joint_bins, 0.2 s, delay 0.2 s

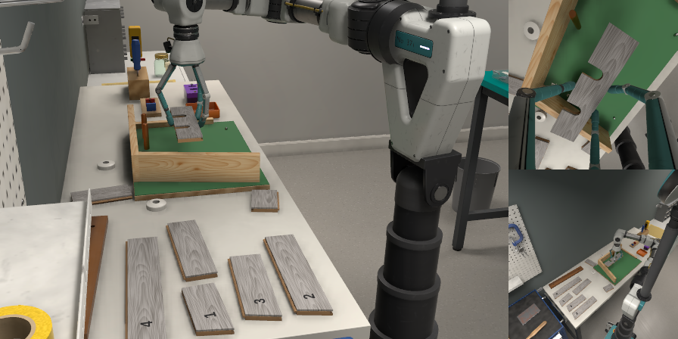R joints 86 86 -79 109 -88 97 33, 393 -424 127, -1 0 -100, -98 18 1, 65, tips 0 -45 200, 29 21 198, -29 21 199. Torso joints 416. Base. Camera 783 961 614, -35 -85 -40, -93 37 1

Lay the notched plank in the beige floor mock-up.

123 133 130 105 125 125 99 73 128 128 128 128 128 128 128 128 128 128 128 128 128
